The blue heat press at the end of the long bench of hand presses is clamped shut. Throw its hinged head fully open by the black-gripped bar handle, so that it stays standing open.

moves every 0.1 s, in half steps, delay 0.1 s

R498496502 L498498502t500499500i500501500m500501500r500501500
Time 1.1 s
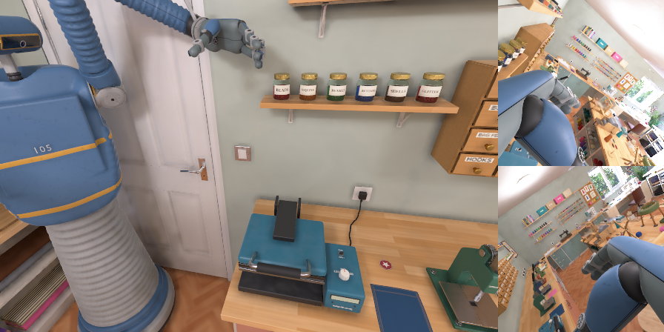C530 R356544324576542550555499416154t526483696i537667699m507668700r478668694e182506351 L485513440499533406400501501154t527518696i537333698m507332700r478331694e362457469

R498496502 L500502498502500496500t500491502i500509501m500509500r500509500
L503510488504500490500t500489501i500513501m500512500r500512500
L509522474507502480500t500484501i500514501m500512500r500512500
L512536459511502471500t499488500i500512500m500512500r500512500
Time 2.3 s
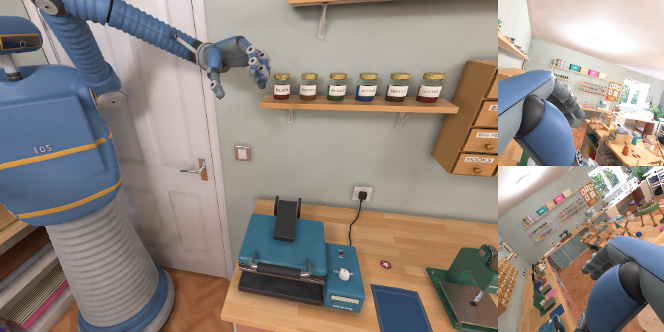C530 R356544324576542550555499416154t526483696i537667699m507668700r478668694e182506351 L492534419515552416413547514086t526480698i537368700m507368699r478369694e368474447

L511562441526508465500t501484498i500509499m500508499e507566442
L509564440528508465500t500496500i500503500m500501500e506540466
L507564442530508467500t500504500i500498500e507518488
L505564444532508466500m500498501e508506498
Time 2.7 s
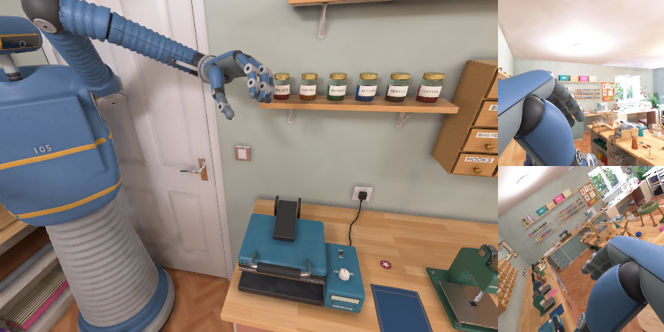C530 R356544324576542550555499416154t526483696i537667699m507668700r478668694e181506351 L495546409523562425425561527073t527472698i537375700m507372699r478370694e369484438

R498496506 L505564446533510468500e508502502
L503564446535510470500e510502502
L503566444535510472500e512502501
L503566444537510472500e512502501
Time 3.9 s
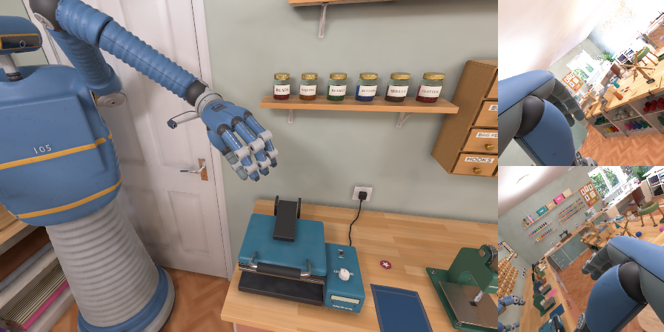C530 R356544324576542550555499416154t526483696i537667699m507668700r478668694e181506351 L498584382546582467467551579082t526479698i537371700m507371700r478370694e373483440

L496572452541516482500e515538475
L496572454539516484500e521536479
L496574454539516486500e527540481
L496574456539518488500e529544479
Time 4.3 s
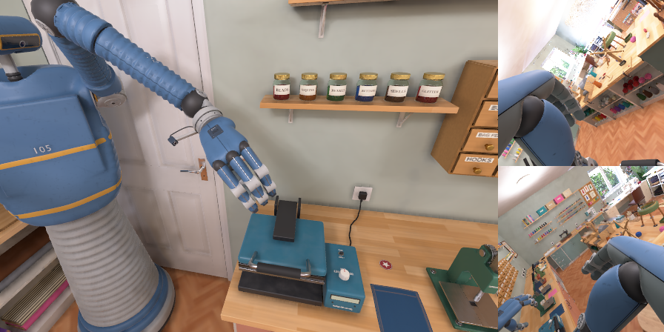C530 R356544324576542550555499416154t526483696i537667699m507668700r478668694e181506351 L498598374551584484479531593082t526479698i537371700m507371700r478370694e375487437

L496576458542518490500
L496578460542518492500
L498576460540518492500e539562474
L500574464538520494500e530578463
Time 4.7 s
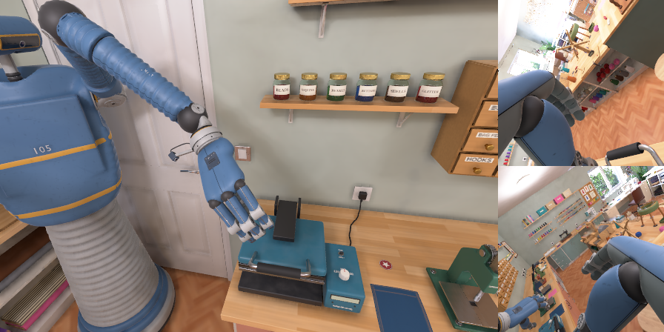C530 R355544324576542549555499416154t526483696i537667699m507668700r478668694e181506351 L498613367555584501490505599082t526479698i537371700m507371700r478370694e379493434

L504574466536520496500e520598451
L505576468536522498500e515616445
L507582472538522498500e522632447
L509584478538522498500
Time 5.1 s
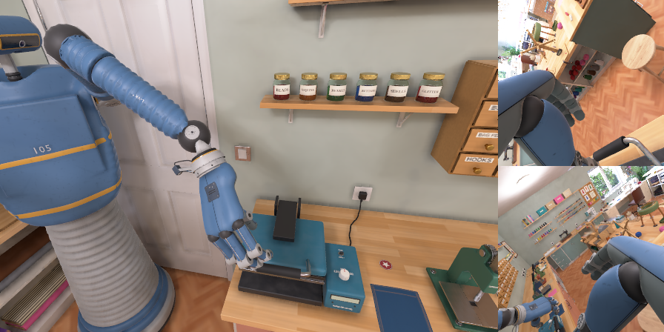C530 R355544324576542549555499416154t526483696i537667699m507668700r478668694e181505351 L498626361556582514502481598082t526479698i537371700m507371700r478370694e381506427

L513582485536522500500
L518574491532520501500
L520560501526518503500
L520546507518514501500
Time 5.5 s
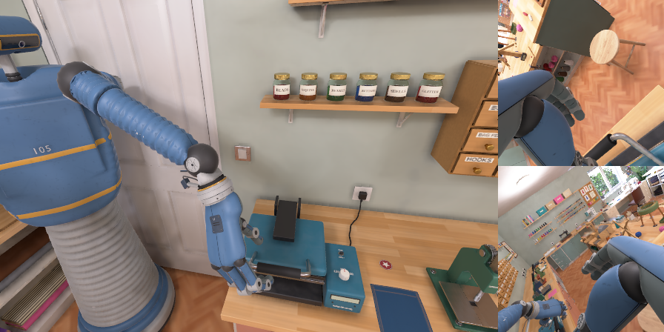C530 R355544324576542550555499416154t526483696i537667699m507668700r478668694e181505351 L501640358557578526515459590082t526479698i537371700m507371700r478370694e385528421

L516530509510510502500
L508514510504506500500
hold
L498496504
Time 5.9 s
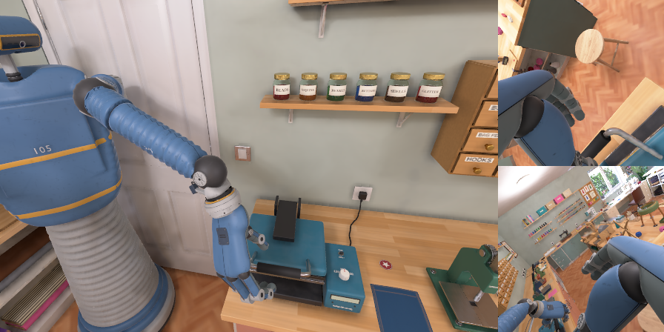C530 R356544324576542550555499416154t526483696i537667699m507668700r478668694e181505351 L504646359558576529520452586082t526479698i537371700m507371700r478370694e391538421

hold
hold
L517516511t500495500i500504500m500505499r500504500
L533538518498498500500t500494500i500505500r500505500
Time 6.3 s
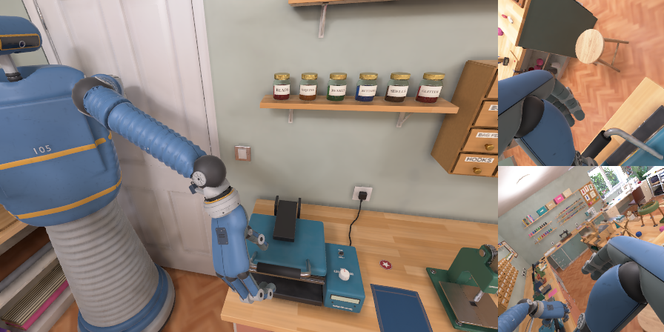C530 R355544324576542550555499416154t526483696i537667699m507668700r478668694e181506351 L503646359558576528520453586082t526479698i537371700m507371700r478370694e390538421

L551562530i500505500m500505500r500505500
L560574535t500496500i500505500m500504500r500505500
L560574535t500497500i500505500m500504500r500505500
L552566534t500497500i500505500m500505500r500505500
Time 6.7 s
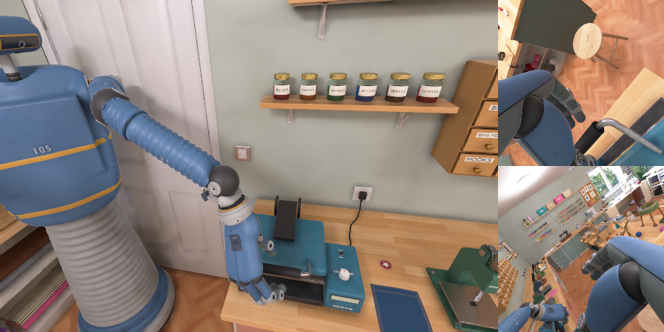C530 R356544324576542550555499416154t526483696i537667699m507668700r478668694e181505351 L512656363557576529519452586069t527473698i537378700m507378699r478377694e398546424

L539552528t500497500i500505500m500505500r500505500
L529538523t500496500i500505500m500504500r500505500
L517524515i500505500m500505500r500505500
L509512512t500496500i500505500m500504500r500505500
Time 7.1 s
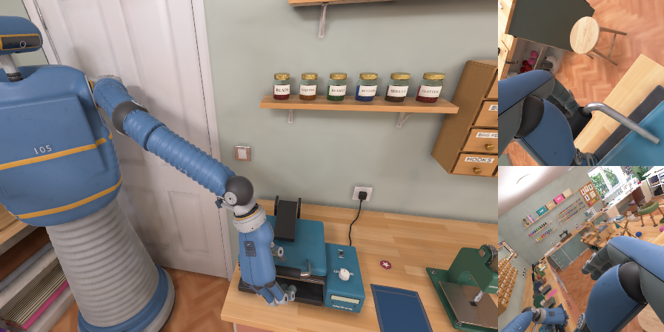C530 R356544324576542550555499416154t526483696i537667699m507668700r478668694e181505351 L519666366557577529519453586059t527469698i537385700m507384699r478383694e407557429

Lt500496500i500505500m500504500r500505500
L498498508t500496500i500505500m500504500r500505500
L496498506500500500500t500496500i500505500m500504500r500505500
L496496506t499496500i500505500m500504500r500505500
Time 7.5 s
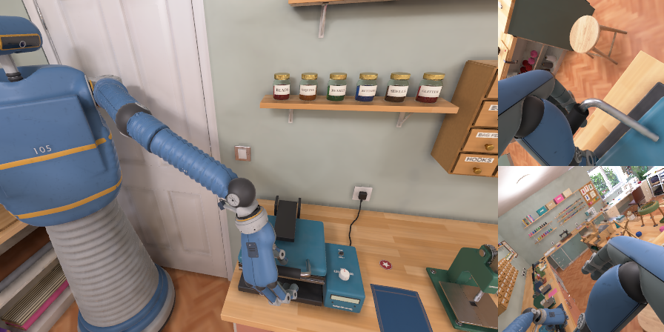C530 R356544324576542550555499416154t526483696i537667699m507668700r478668694e181506351 L520667367558576529519453586049t527465698i537391700m507389699r478390694e408559430

Lt499496500i500505500m500504500r500505500
Lt500496500i500505500m500504500r500505500
Lt500495500i500505500m500504500r500505500
Lt500495500i500505500m500504500r500505500
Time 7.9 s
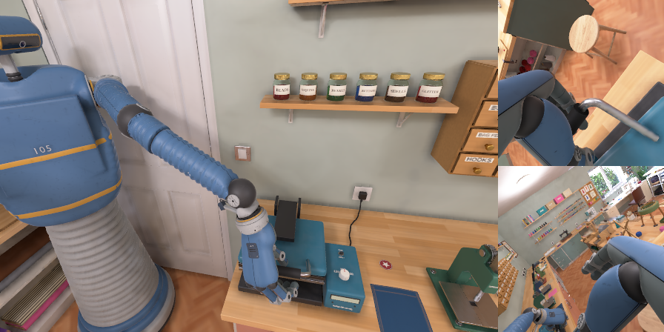C530 R356544324576542550555499417154t526483696i537667699m507668700r478668694e181506351 L520668367558576529519453586038t526460698i537397700m507394699r478396694e409560431

Lt500495500i500505500m500504500r500505500
Lt500495500i500505500m500504500r500505500
Lt500495500i500505500m500504500r500505500
Lt500495500i500505500m500504500r500505500
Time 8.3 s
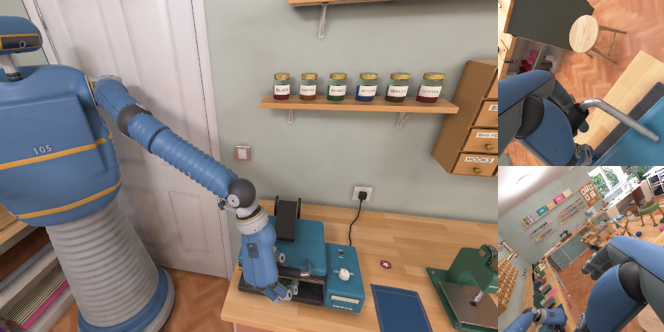C530 R356544324576542550555499416154t526483696i537667699m507668700r478668694e181506351 L520667367558576529519453586026t527453698i537404700m508400699r478403694e409560431

Lt500495500i500505500m500504500r500505500
Lt500495500i500505500m500504500r500505500
Lt500495500i500506500m500504500r500505500
Lt500495500i500506500m500504500r500505500
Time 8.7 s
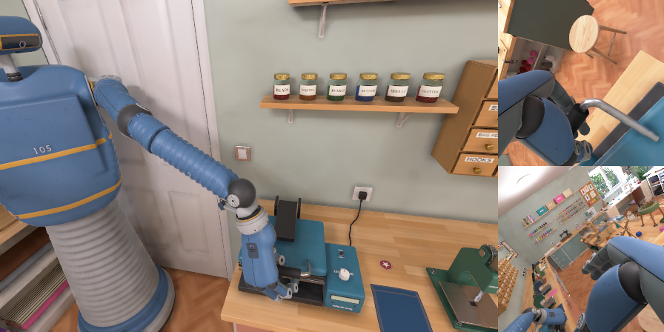C530 R356544324576542550555499416154t526483696i537667699m507668700r478668694e181506351 L520667367558576529519453586014t527447698i537410700m508405699r478409694e409560431

Lt499495500i500505500m500504500r500505500
Lt499495500m499505500r500500499
Lt500495500m499505500r500499499
L496492508t500495500m500505500
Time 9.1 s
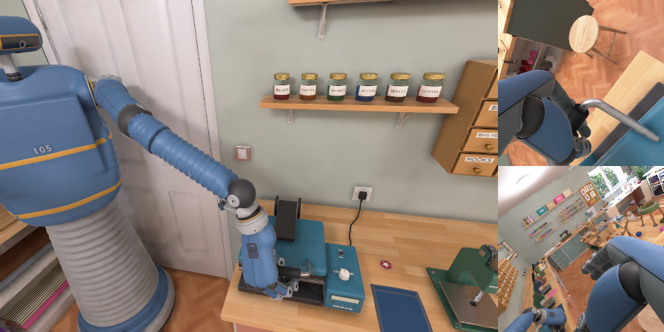C530 R356544324576542550555499416154t526483696i537667699m507668700r478668694e181506351 L520668367558576529520453586002t526441698i537416700m507410699r478412694e409560431

L494484508t500495500m500505500
L494476508t500499500i500501500m501500500
L496462510t501489497i500507498m500502499
L497450512500500498500t502479492i500512495m500505497r500504499
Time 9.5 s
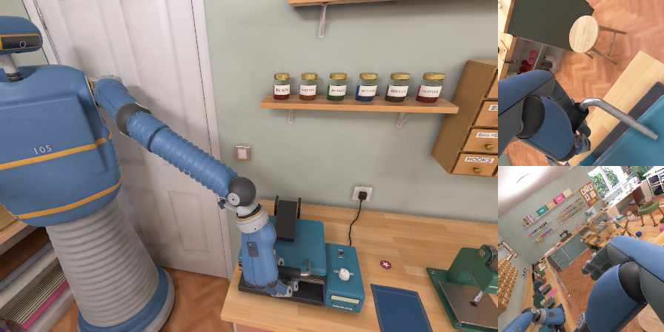C530 R356544324576542550555499416154t526483696i537667699m507668700r478668694e181506351 L520666367557577529520453586000t527437698i537416700m507414699r478408694e408559430

L499430516502500498500t503470488i499517492m500509496r500507497
L501412520t504468486i499523491m501508496r501510496e502464504
L503388526502500496500e502446504
L506374536i498524491e500436504
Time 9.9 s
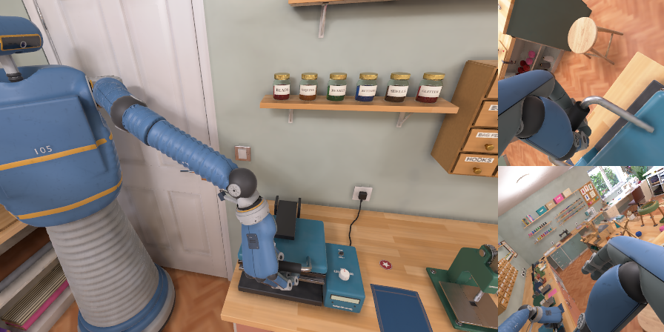C530 R356544324576542550555499416154t526483696i537667699m507668700r478668694e181505351 L521658369557576531521451585000t527431696i539416700m507419697r478404696e407553429

L506372548502498496500e500438504
L509380556i495521491m500504498r500508497
L511384562504496500500i496521491
L513382569506496500500
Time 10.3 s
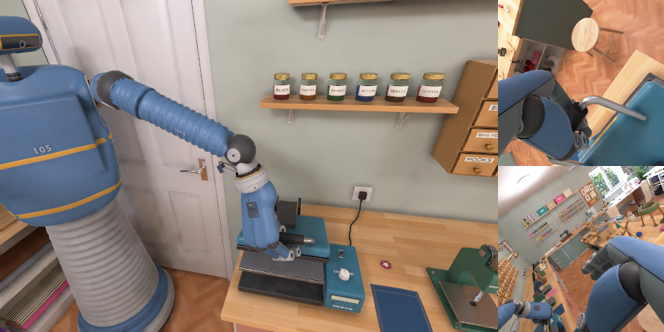C530 R356543325576542550555499417154t526483696i537667699m507668700r478668694e181505351 L522637377559575530520450584000t525431696i537417700m507420697r478406695e403535429

L516380577508496498500i499523490
L516384585r501507497
L516386591506496498500
L519392597506496500500
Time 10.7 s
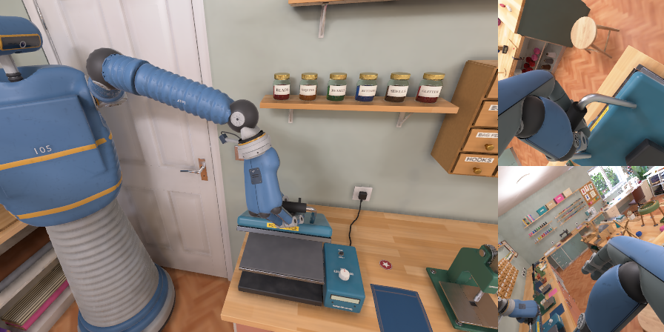C530 R356544324576542550555499417154t526483696i537667699m507668700r478668694e181506351 L525618389560573533520447583000t524431696i535416700m507420697r478408694e400521431

L519400601508496500500
L519408603508496500500e517462529
L519418603r501506498
L519428601506496498500
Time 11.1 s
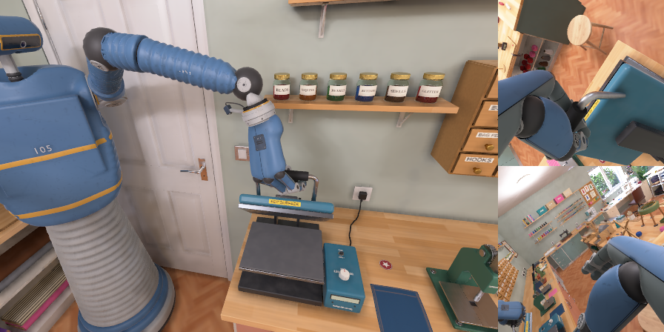C530 R356544324576542550555499417154t526483696i537667699m507668700r478668694e181506351 L529602406560572535519445581000t524431696i535416700m507420697r478408694e399509436

L516438595506498498500
L514450585
L513458573
L511468564504496498500
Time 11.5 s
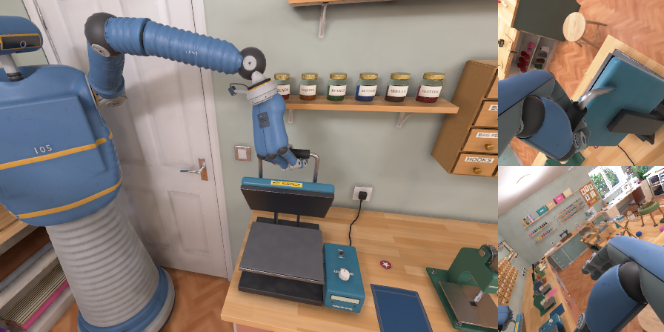C530 R356544324576542550555499417154t526483696i537667699m507668700r478668694e181506351 L532593421560571537519443580000t524431696i535416700m507419697r478408694e400500442

L506474550
L504482536
L501486522
L501492514
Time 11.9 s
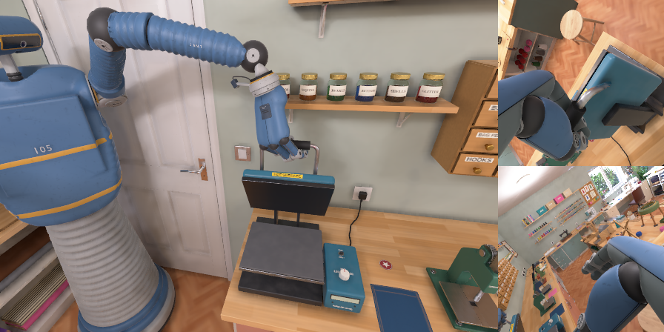C530 R356544324576542550555499416154t526483696i537667699m507668700r478668694e181506351 L534590429560570538519441579000t524431696i535416700m507419697r478408695e401497444

L498492510
hold
R496496506
hold
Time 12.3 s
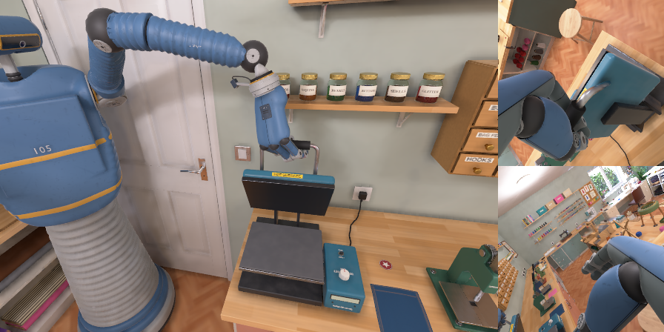C530 R356544324576542550555499416154t526483696i537667699m507668700r478668694e181506351 L534590429560570539518440578000t524431696i535416700m507419697r478408695e401498444

Lt505477490i501518493m500501499r500503498
Lt503502498i501496499m500490501r500495499
Lt502527502i502473500m499471503r500476501
L498494506t501538502i501466500m499463503r500481500
R498496502 Lt500536502m500474501r500486499
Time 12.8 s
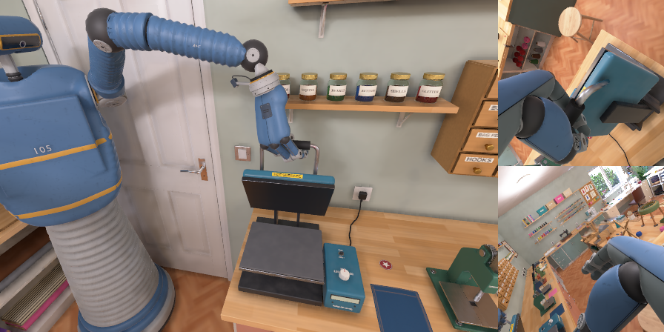C530 R356544324576542550555499417154t526483696i537667699m507668700r478668694e181506351 L535589431560569540517440578003t526437695i536408700m507407698r478398695e401497444

L496500498t500519500i500486499m500486500r500490498
L496500496t500507500r500492499
R496498500 Lm500498500r500495500
R496496504 L496498502
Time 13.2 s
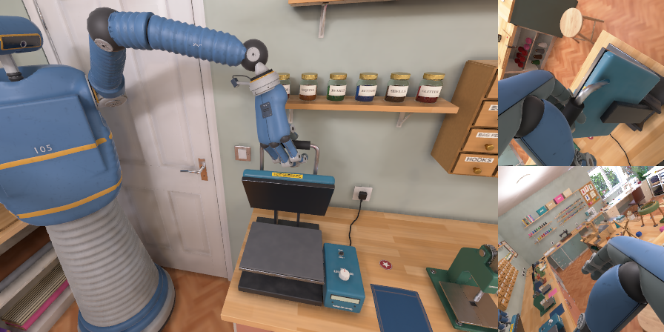C530 R356544324576542550555499416154t526483696i537667699m507668700r478668694e181506351 L535589430560570539517441579067t526472697i537379700m506379700r478380693e401497444

Lt500499500i500501500
L494492504
R496496504 L488484499
L480474491
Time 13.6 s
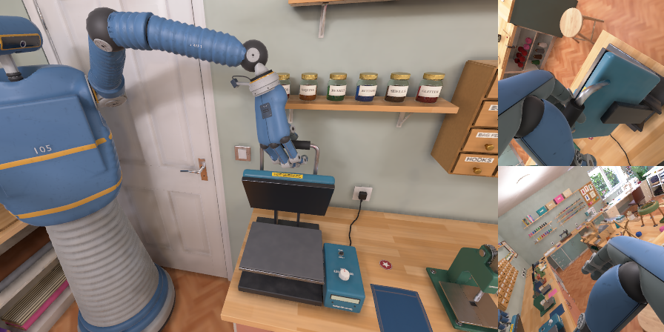C530 R356544324576542550555499416154t526483696i537667699m507668700r478668694e181506351 L534590430560570539517441579067t526472697i537379700m506379700r478378694e401497444

L467462482
L453446472e473490487
L440430465
L428416459
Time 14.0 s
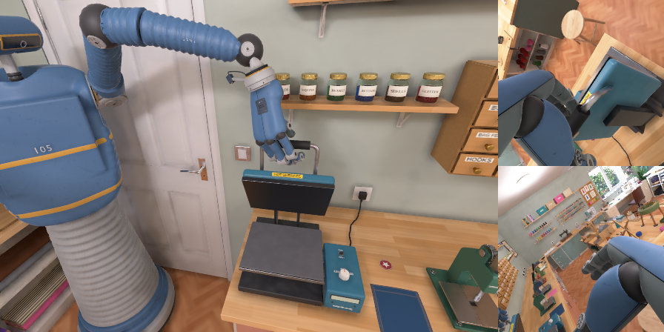C530 R356544324576542550555499417154t526483696i537667699m507668700r478668694e181506351 L530585427560570539517441579067t526471697i537380700m506379700r478378694e396494443

R496496502 L420406454
L416402450500500502500
L418404452
L428414457
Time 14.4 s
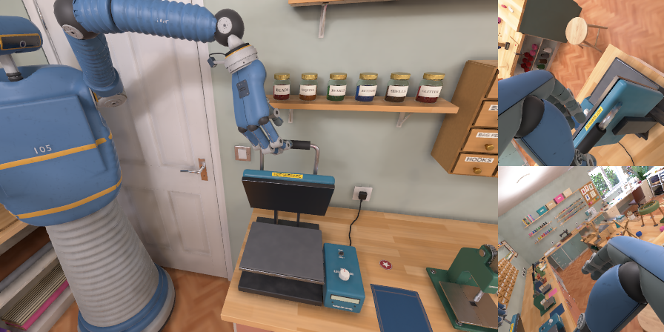C530 R356544324576542550555499417154t526483696i537667699m507668700r478668694e181506351 L518570419561570538517441579067t526471697i537380700m506379700r478378694e384488441

L442430467
L461452478
hold
L494490500
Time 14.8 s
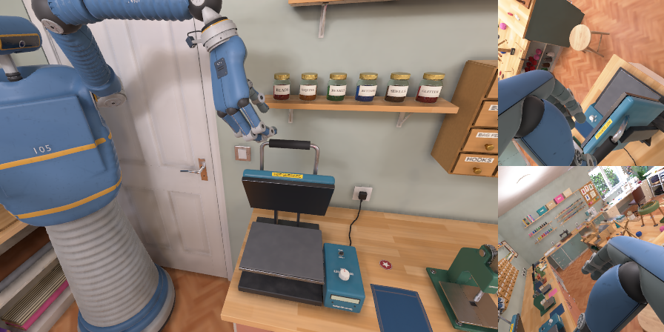C530 R355544324576542550555499417154t526483696i537667699m507668700r478668694e181506351 L507557412561570538518441579067t526471697i537380700m506379700r478378694e374485439

L500498506
hold
hold
hold
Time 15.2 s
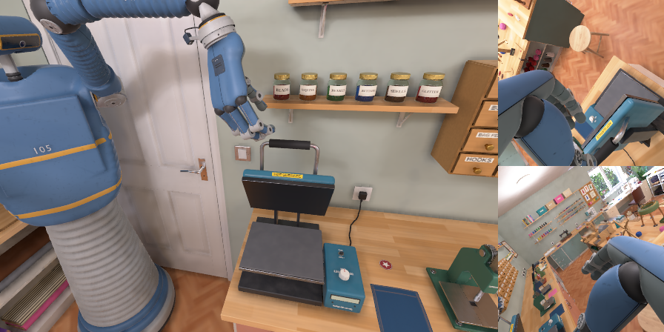C530 R356544324576542550555499416154t526483696i537667699m507668700r478668694e181506351 L506557412560570539518441579067t526471697i537380700m506379700r478378694e374485439

hold
L498496504
L498494506
hold
hold
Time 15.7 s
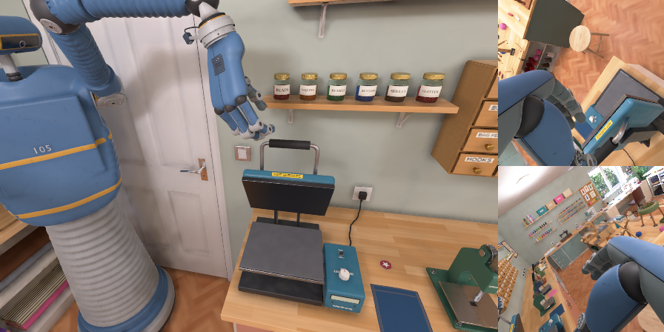C530 R356544324576542550555499416154t526483696i537667699m507668700r478668694e181506351 L506556412560570539518441579067t526471697i537380700m506379700r478378694e374485439

hold
hold
L498498504
hold
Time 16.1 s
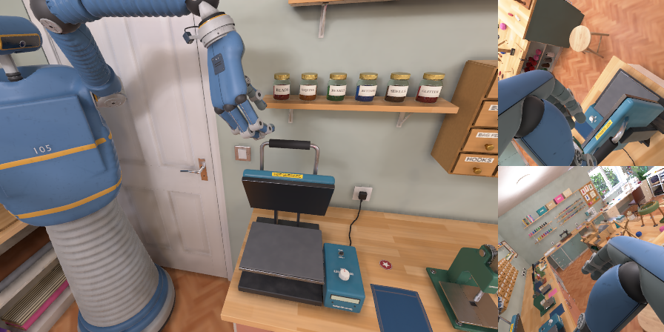C530 R356544324576542550555499416154t526483696i537667699m507668700r478668694e181506351 L506556412560570538518441579067t526471697i537380700m506379700r478378694e374485439

hold
hold
hold
hold
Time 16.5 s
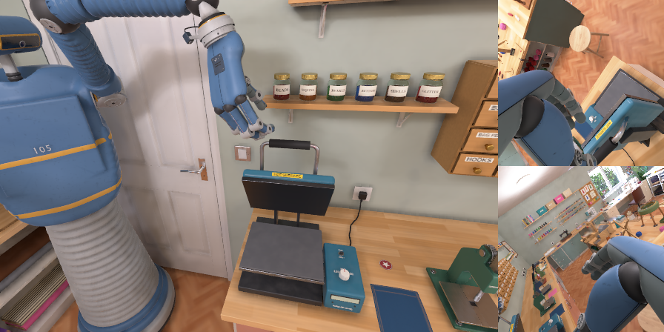C530 R356544324576542550555499416154t526483696i537667699m507668700r478668694e181506351 L506556412560570538518441579067t526471697i537380700m506379700r478378694e373485439

done
